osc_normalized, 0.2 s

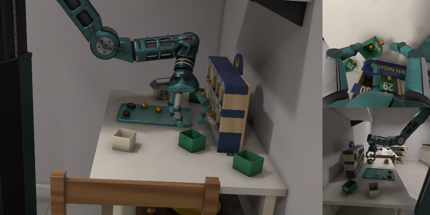R 513 179 79, 21 -10 -97, -10 99 -12, 74, tips 0 -45 152, 39 23 152, -39 23 153. Base. Camera 1025 -971 583, -43 83 -35, 87 48 7

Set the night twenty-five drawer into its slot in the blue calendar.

[-0.001, 0.001, -0.057, 0.018, 0.000, -0.003, 0.00, 0.000, 0.000, 0.000, 0.000, 0.000, 0.000, 0.000, 0.000, 0.000, 0.000, 0.000, 0.000]
